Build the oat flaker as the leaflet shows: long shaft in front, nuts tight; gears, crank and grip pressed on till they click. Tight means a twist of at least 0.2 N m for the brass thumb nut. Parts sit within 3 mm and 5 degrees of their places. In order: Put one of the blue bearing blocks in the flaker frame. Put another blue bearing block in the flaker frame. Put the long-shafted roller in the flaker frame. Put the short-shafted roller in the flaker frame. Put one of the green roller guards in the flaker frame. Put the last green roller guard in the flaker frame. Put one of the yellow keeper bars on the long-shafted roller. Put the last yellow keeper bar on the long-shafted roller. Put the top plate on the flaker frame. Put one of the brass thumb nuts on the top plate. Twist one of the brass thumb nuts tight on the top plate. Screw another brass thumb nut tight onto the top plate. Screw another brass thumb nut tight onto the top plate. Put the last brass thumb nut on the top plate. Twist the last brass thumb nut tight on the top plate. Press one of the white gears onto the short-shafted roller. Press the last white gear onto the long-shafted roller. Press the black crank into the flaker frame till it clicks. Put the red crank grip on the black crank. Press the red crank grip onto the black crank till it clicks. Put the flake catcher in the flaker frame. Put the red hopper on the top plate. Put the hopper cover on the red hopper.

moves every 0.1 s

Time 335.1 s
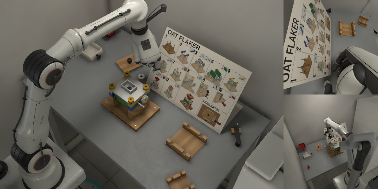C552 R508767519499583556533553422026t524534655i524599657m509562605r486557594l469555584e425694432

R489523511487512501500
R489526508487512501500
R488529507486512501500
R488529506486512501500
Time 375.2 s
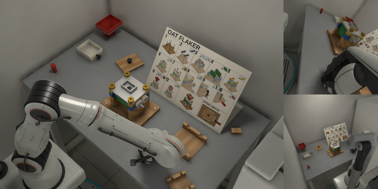C552 R502806415492600498474500597012t521548676i534583678m509581677r486558581l469559573e432692398

R500479501500500501500r500502499l500501499
R501477504501503506500
R503480508503507511500
R505484511504509515500r499502499
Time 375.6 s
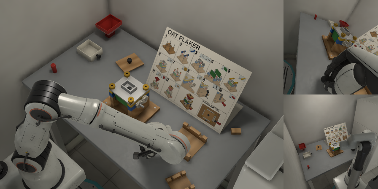C552 R503798417484599500479496598012t521548676i534583678m509581677r486560580l469560572e432692398

R505487511504510516500
R505489512504510516500
R505489512504510516500
R504490512504510516500
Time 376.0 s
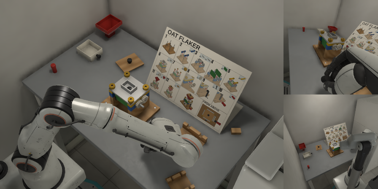C552 R504791424459591510497487599012t521548676i534583678m509581677r485561579l469560572e441696396

R504490512504510516500
R504492513504510516500
R504495514505510516500
R504499515505510516500
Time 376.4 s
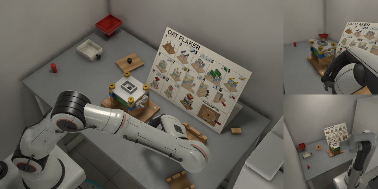C552 R505788429443579521513484598012t521548676i534583678m509581677r485561579l469560572e449701395

R504501515504510516500
R503502516504510515500
R503502516504510515500
R503502515504510515500
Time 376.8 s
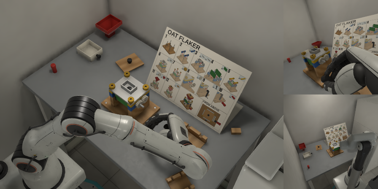C552 R507788438428559536534484593012t521548676i534583678m509581677r485561579l469560572e455706394

R503503516504510515500
R502503516504511515500
R502503516504511516500
R502502516504510515500
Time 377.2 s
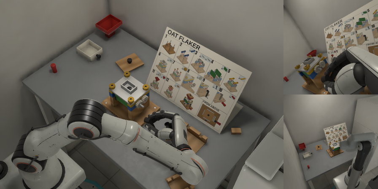C552 R508788446423539551551490586012t521548676i534583678m509581677r485561579l469560572e459709394

R501503516504510515500
R501502516504510515500
R500502516503510514500
R496502515502508511500
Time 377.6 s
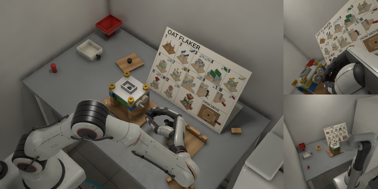C552 R508789454424519562563499577012t521548676i534583678m509581677r485561579l469560572e461711395

R492501513502505507500
R494500508501503503500i496481492m498485493
R497499503
hold
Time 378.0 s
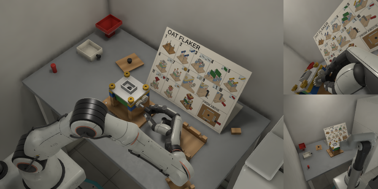C552 R507789457426514565566501575012t521548676i534582678m508581677r485561579l469560572e461710396

hold
hold
R497499502
R495499503500500499500
R494498504
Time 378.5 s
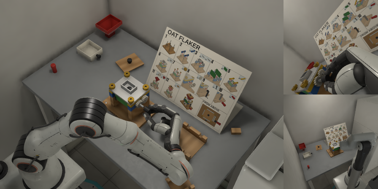C552 R506789457426515565566500575012t521548676i534582678m508581677r485561579l469560572e460710396

R495498503
R495499504
R495500504
R495499504
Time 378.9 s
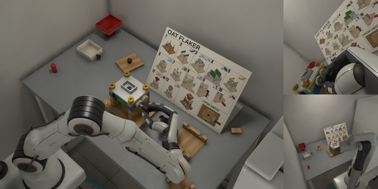C552 R504788459426515565566500575012t521548676i534582678m508581677r485561579l469560572e459709397

R495499503
R495499503
R495499504
R495499504
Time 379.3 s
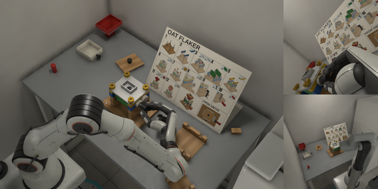C552 R502788460426515565566500575012t520548676i534582678m508581677r485561579l469560572e458708398

R495499504
hold
R499499499
hold
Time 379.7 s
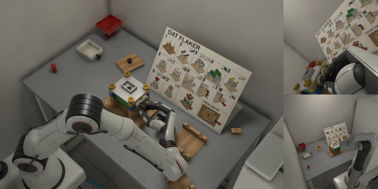C552 R502788461426515565566500575012t520548676i534582678m508581677r485561579l469560572e458707398

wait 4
Rt502518495i498490497m500492497
Rt501500500i500499500m500499500
Rt500499500i500501500m500501500
Rt500499500i500502500m500502500
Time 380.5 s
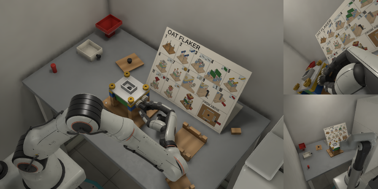C552 R502788461426515565566500575016t520546676i534583678m508582678r485561579l469560572e458707398

Rt500499499i500502499m500502499
Rt500498500i500502500m500503500
Rt501494500i500507500m500508500r500498505l501497503
Rl500498504
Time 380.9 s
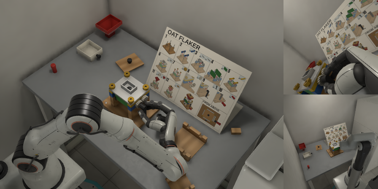C552 R502788461426515565566500575023t520543676i534587678m508587678r486560581l469559573e457707398

Rt501498500r500497509l501497508
Rm501502500r500499506l500499505
Ri499501500r500500505
Rt500500501r500500503l501500502
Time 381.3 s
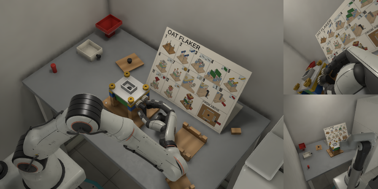C552 R502788461426515565566500575030t521541676i534592678m509592678r486558589l469556580e457707398

Rr500500503l501500502
Rr500500503l501500502
Rr500499502l500500502
R502500498r500499502l500500502
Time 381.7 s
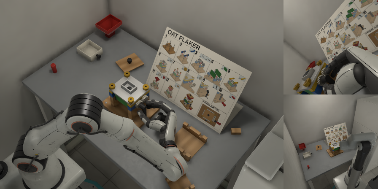C552 R502788461426515565566500575030t521541677i533592678m509592678r486558593l469556583e457707398

R506499494
R509499491l501499501
R510499490
R508499492
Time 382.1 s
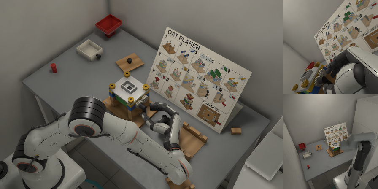C552 R506788457426515565566500575030t521541677i533592678m509592678r486557594l470555584e459709396

R503499496
hold
hold
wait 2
Rt500494501i500508502m499495497
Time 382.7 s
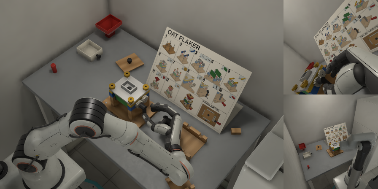C552 R507788457426515565566500575031t521540677i533593678m509592678r486557594l470555584e460710396

Rt500477503i497527504m498478480
Rt500458501i496544501m499468453
Rt501454497i492543496m501476444
Rt501467495i492528494m501494458
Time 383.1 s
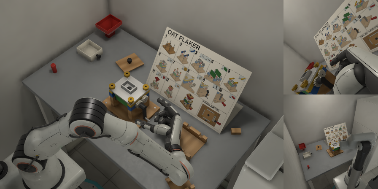C552 R507788457426515565566500575085t521494678i527641679m508559622r486557594l470555584e460710396

Ri493512496m501500479
hold
Rm500501494
hold
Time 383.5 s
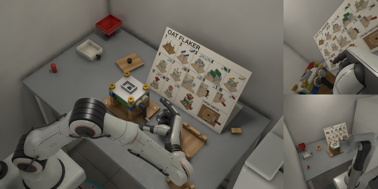C552 R507788457426515565566500575098t522485675i522648676m509561609r486557594l470555584e460710396

Rm500501497
hold
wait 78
R499497498496498499500t500511502i500488502
R499493496492496498500t500517502i500482502
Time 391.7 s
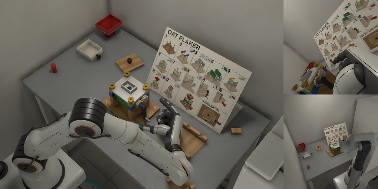C552 R507788456425517564565502576095t522487676i522645677m509562606r486557594l470555584e459709396

R499489493487494497500t500516501i500483501
R499488491484493496500t500511500i500487500
R500488491483493496500t499511500i499487500
R501490491482494495500t499513500i499487500
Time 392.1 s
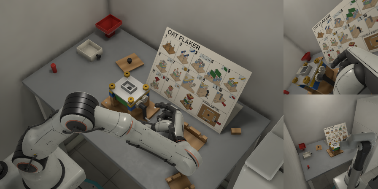C552 R506785452421533552558516580065t522506677i522623678m509562606r486557594l470555584e453704397

R502490492482495495500t500512500i500487500
R501491493482495494500t500510500i500488500
R502493495482496494500t500509500i500488500
R503494497483496493500t500509500i500490500
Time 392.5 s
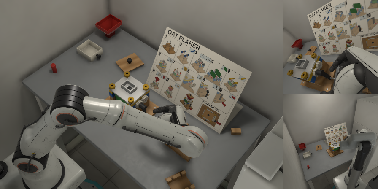C552 R508782448422551535555533577043t521520677i521607678m509562606r486557594l470555584e447699400

R503495500483496492500t500510500i500495500
R503496502483496491500t500499500i500499500
R504497504484496490500t501508498i501489498m500500498r500500498l500501499
R505497506485496490500t500502500i500498500m500501500r500500499l500500501
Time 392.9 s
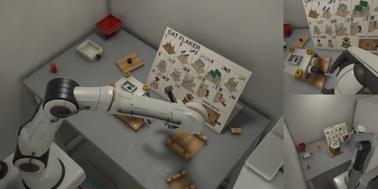C552 R510782447428568515556544570033t521527677i522600678m509561605r486557594l470555584e441696404

R505496509485495489500t500505500m500500501r500500501l500500501
R506495512486495487500t500506500i500496500m500500501r500501500l501500500
R507494515487495486500t501519496i502481496m500500496r500501496l501501497
R508493517488494486500t500500501i499502500m500501500r501500500l501500500
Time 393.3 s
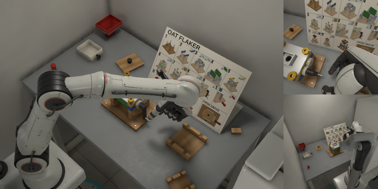C552 R514781451441581495560548564017t522538675i523592677m509561604r486558592l470556584e436693409

R508491519489493485500t500494501i499509501m500500502r500499501
R508489521490493484500m500500503
R507486523492493484500
R506484524493492484500
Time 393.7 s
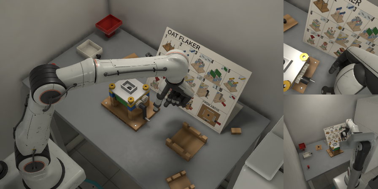C552 R519777459462589477563544564027t521532677i522600678m509562606r486557593l470555585e430692413

R505482526494491484500
R504481527495491484500
R502479529495490484500
R499479530495490484500
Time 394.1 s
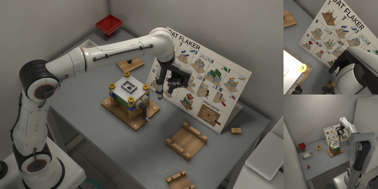C552 R523769471488593465563535569028t522532676i522600678m509562606r486557593l470555585e424690416

R496479532496490484500
R491480534496489484500
R486483537496489485500
R480486539496489485500
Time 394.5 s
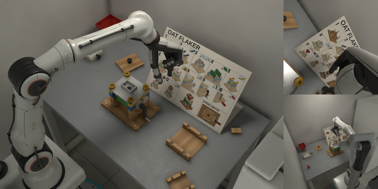C552 R521761486516590459559525577028t522532676i522600678m509562606r486557593l470555585e417688417

R473491541496489485500
R467495542497489486500
R463501540498489488500
R461505537499490489500
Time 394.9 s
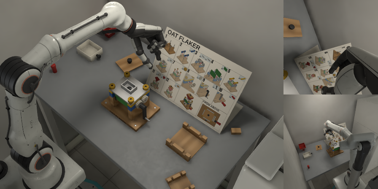C552 R509758504541581459550518585028t522532676i522600678m509562606r486557593l470555585e409687417

R459508534500490490500
R456510533501489491500
R454511530502489493500
R455510527502489494500
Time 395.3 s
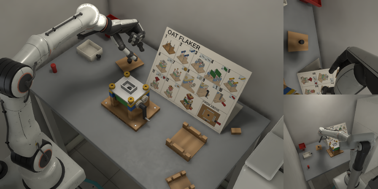C552 R491762519558574467538511592028t522532676i522600678m509562606r486557593l470555585e404686415

R454511526502488494500
R453510524503488495500
R452510522504487496500
R451510520504487496500
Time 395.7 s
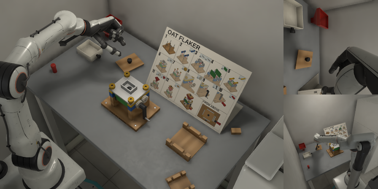C552 R473766530569570480523505597028t522532676i522600678m509562606r486557593l470555585e401686412

R452510516503487497500
R450510515503487498500
R451510512503487498500
R450512510503486499500
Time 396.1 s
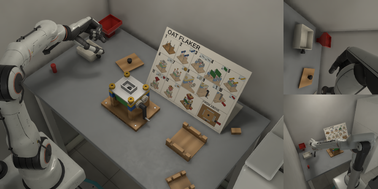C552 R448771539575566500501499600028t522532676i522600678m509562606r486557593l470555585e399686410

R450512508503486500500
R451511506502486500500
R451512503502486500500
R450514501502485500500
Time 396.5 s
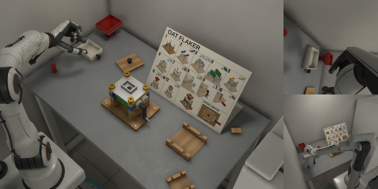C552 R425776543575564519479495598028t522532676i522600678m509562606r486557593l470555585e398685407

R450515498501483501500
R451516496500482501500
R454517493499482501500
R460519491498482501500
